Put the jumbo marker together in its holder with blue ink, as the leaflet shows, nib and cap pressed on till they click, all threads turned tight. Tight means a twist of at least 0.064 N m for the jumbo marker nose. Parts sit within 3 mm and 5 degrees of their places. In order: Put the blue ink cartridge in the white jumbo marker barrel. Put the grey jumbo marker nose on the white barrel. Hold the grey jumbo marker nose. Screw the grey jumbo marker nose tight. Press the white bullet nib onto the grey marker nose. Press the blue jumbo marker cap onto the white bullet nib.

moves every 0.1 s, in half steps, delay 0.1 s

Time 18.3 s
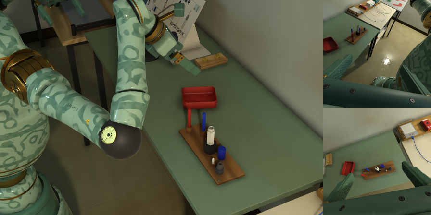C538 R516650493563574525532505405110e475656424 L420662576552555435424495435110e339671641

hold
R500506500 L500506500
R500520502e505524505 L500520502e501516504
R502538502e508544509 L500538502e502534510
R502550502e510560510 L502550502e504546511
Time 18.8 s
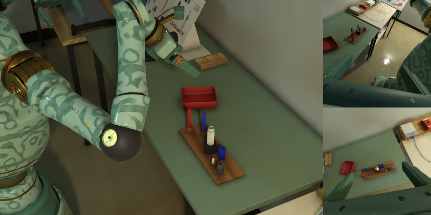C538 R515653493563574525532505405110e476658424 L420665576552555435424495435110e338672641

R502554502e510562510 L502552500e504548509
R498548498e508558509 L498548498e504544509
R495536497e510546508 L495536497e509540513
R497516496e507526505 L498518498e510526510
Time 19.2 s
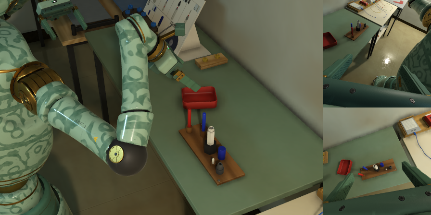C538 R516664493563574525532505406110e477671426 L421675576552555435424495435110e339682643

L498504498
hold
hold
R498502500
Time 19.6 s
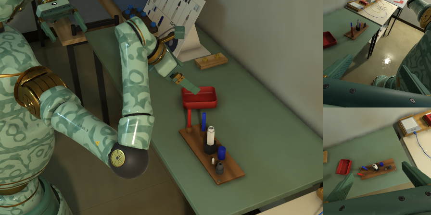C538 R516665493563574525532505405110e478674427 L420676575552555435424495435110e340685644

R500502502500500500483
R503506507
R507516517498498502461
R512530532497498507500
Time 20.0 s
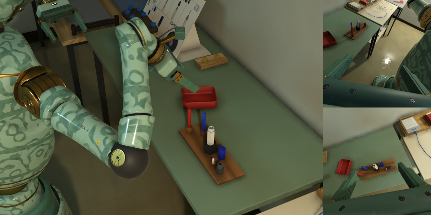C538 R516666494562574525532505406079e478674427 L420677576552555435424495435110e340685644

R517542544496496509481
R520550551496496509500
R523556555496496509500
R524562561496496509500
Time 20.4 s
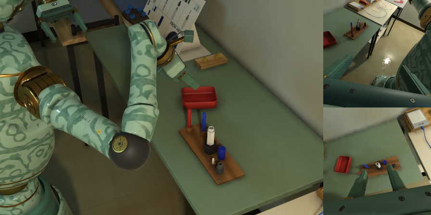C538 R520675503557579524534504406045e479668427 L420677576552555435424495435110e340685644

R527568564496494509500
R527574566494492511500e519418545
R527578566494492511500
R524582563494494511500
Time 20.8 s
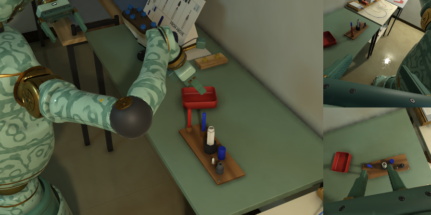C538 R526690517550584521537501407045e481649433 L420677576552555435424495435110e340685644

R524584559496494511500
R520584551496494511500
R516582542496494509500
R510568529495496507500
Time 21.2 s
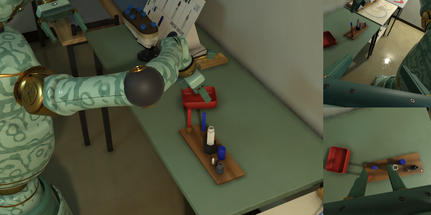C538 R531708529542589519541500409045e488640449 L420677576552555435424495435110e340685644

R503550516497496507500
R499530506
hold
hold
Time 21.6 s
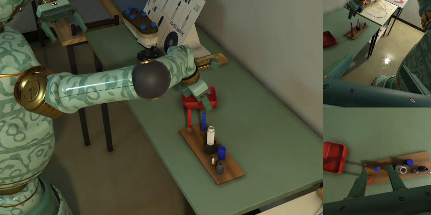C538 R532717532538591518543500410045e491641457 L420677576552555435424495435110e340685644

hold
hold
R500502500500500500483
R500510502
R503520506e507514507
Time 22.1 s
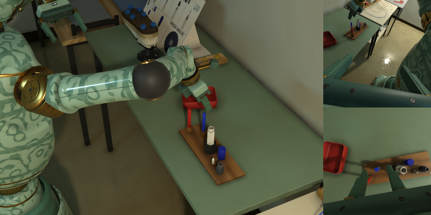C538 R532717532538591518543500410029e491641457 L420677576552555435424495435110e340685644

R504536509502500500500e511520514
R504546509
R503542506502500498500
R500530502
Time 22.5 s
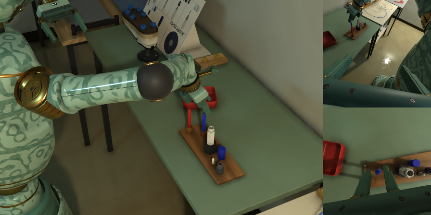C538 R533725534538590518543500410028e493644460 L420677576552555435424495435110e340685645

R498516500
hold
R500500500
R500500498500500500481
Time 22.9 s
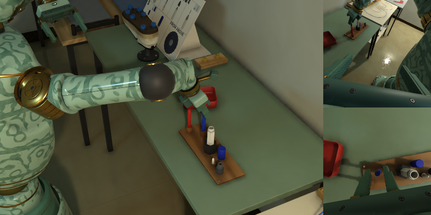C538 R533729534539590519543500410028e494646462 L420677576552555435424495435110e340685644

hold
hold
R498498500
hold
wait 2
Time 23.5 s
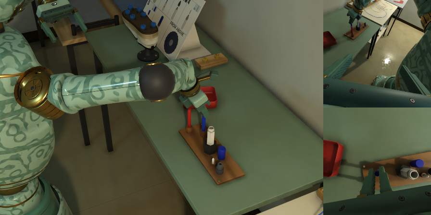C538 R533729534539590519543500410011e494646462 L420677576552555435424495435110e340685644

hold
R500478500
R500456498
R500442492
R502438481
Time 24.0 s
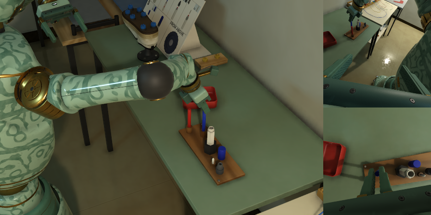C538 R533723534539590519543500410011e493644460 L420677576552555435424495435110e340685644

R509430462e480496447
R512424445
R512426437 L500498498
R511438439
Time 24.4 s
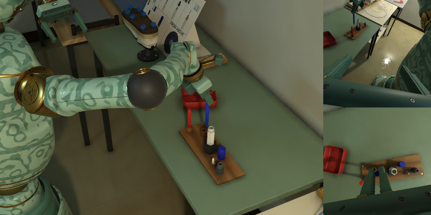C538 R535708525539590519543501410011e489643450 L420677576552555435424495435110e340685644

R509462451
R507486464
R504498481
hold
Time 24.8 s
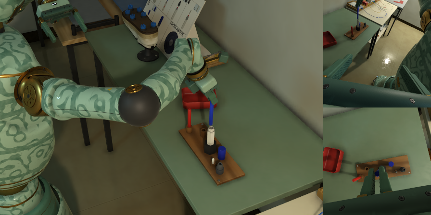C538 R537701516539590519543501410011e485647440 L420677576552555435424495435110e340685644

R500500498
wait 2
R500502498
R499506496500500502500
R499508496
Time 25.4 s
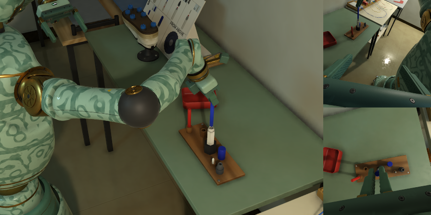C538 R537702515539590519542500409011e485647439 L420676576552555435424495435110e340685645

R502508498
R500508500
R500508500
R500508498
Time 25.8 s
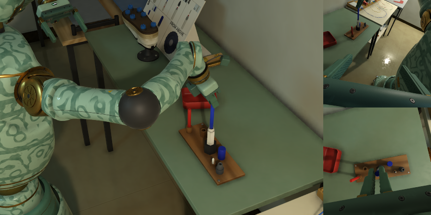C538 R537704515538590519542501409011e485648439 L420676576552555435424495435110e340685645

R500508498
hold
R498502500
hold
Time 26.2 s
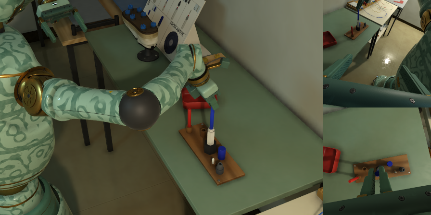C538 R537705515538590519542501409011e485649439 L420676576552555435424495435110e340685645

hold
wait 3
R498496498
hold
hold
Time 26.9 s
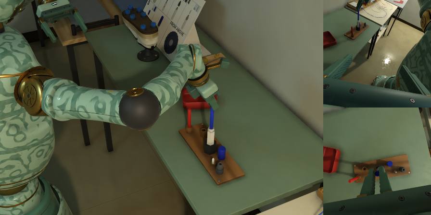C538 R537705515538590519542501409011e485649439 L420677576552555435424495435110e340685645

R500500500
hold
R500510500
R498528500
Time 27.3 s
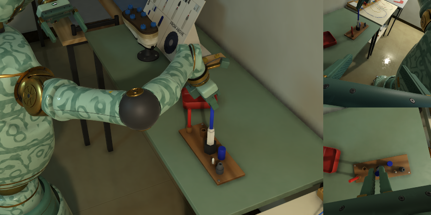C538 R537705515538590519542501409011e485649439 L420677576552555435424495435110e340685645

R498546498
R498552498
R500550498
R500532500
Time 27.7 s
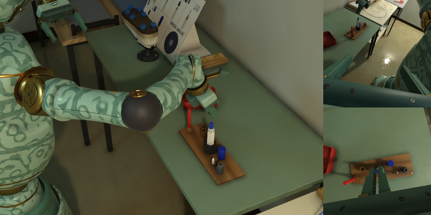C538 R537715515538591519542501409008e486650440 L420677576552555435424495435110e340685645

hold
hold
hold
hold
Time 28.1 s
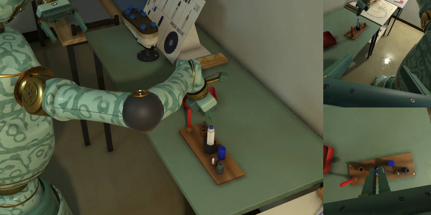C538 R537718515538590519542501409008e487651440 L420676576552555435424495435110e340685645

R502504489499508504511
R504510477498516509530
R506516466494522511500
R507520460495528515504
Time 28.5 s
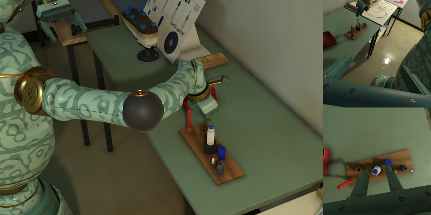C538 R538719512536592515536501407038e487651440 L420676576552555435424495435110e340685645

R506522456495532517500
R506524456497532517500
R506524458497532517500
R506526458498532519500
